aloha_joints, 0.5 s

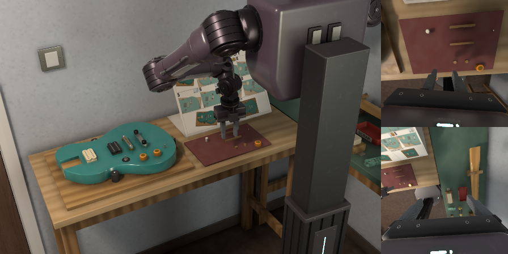R joints -12 120 15 124 -73 25 135, 378 -347 408, 0 0 -100, 0 -100 0, 110. L joints 48 27 -85 95 -77 -38 148, 351 68 90, 0 1 -100, -8 -100 -1, 38. Torso joints 923. Base. Camera -990 733 1045, 80 -30 -52, -37 -93 -3
[0.843, 0.479, -1.479, 1.666, -1.344, -0.663, 2.575, 0.34, -0.210, 2.099, 0.267, 2.170, -1.279, 0.432, 2.362, 1.00, 0.923, 0.000, 0.000, 0.000]

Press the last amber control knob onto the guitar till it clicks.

[0.829, 0.152, -1.530, 1.378, -1.308, -0.702, 2.543, 0.34, -0.211, 2.101, 0.270, 2.171, -1.278, 0.433, 2.365, 1.00, 0.923, 0.000, 0.000, 0.000]
